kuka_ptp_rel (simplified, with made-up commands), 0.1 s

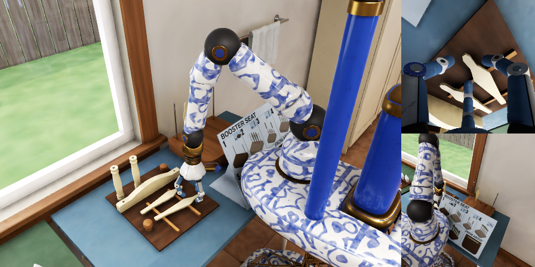R joints -34 43 -5 126 37 13 -110, 364 195 36, -2 7 -100, -25 97 8, 52, tips 0 -34 146, 29 17 147, -30 17 146. Torso joints 576. Base. Camera -248 779 867, 58 -60 -55, -73 -68 -3

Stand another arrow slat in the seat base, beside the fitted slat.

PTP_REL {A1 -4.46, A2 -0.28, A3 -2.99, A4 -1.53, A5 -1.56, A6 2.02, A7 2.53}
GRIP(52.2)
